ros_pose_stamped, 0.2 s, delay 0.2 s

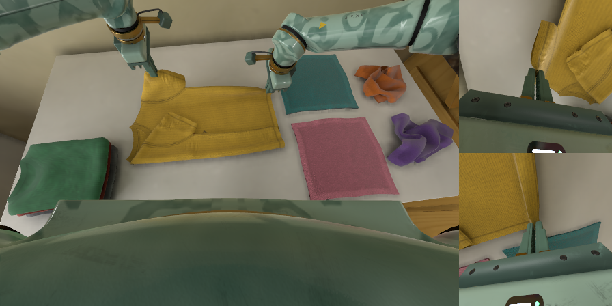R 563 -135 825, 22 3 -98, 97 12 22, 4. L 559 229 901, 13 2 -99, -98 -13 -13, 5. Base. Head 0 69. Camera 146 0 1289, 36 0 -93, 0 -100 0
right_pose: {position: {x: 0.5633, y: -0.1345, z: 0.8252}, orientation: {x: 0.657, y: 0.746, z: 0.082, w: 0.073}}
right_gripper: {position: 0.0040}
left_pose: {position: {x: 0.5586, y: 0.2294, z: 0.9013}, orientation: {x: -0.750, y: 0.659, z: -0.042, w: 0.050}}
left_gripper: {position: 0.0052}
base: {forward: 0.0000, left: 0.0000, turn_left: 0.000}
head: {pan: 0.002, tilt: 1.200}

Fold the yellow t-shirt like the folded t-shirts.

right_pose: {position: {x: 0.5474, y: -0.1363, z: 0.8309}, orientation: {x: 0.652, y: 0.743, z: 0.111, w: 0.101}}
right_gripper: {position: 0.0000}
left_pose: {position: {x: 0.5074, y: 0.2233, z: 0.9141}, orientation: {x: -0.748, y: 0.658, z: -0.058, w: 0.068}}
left_gripper: {position: 0.0071}
base: {forward: 0.0002, left: 0.0001, turn_left: 0.000}
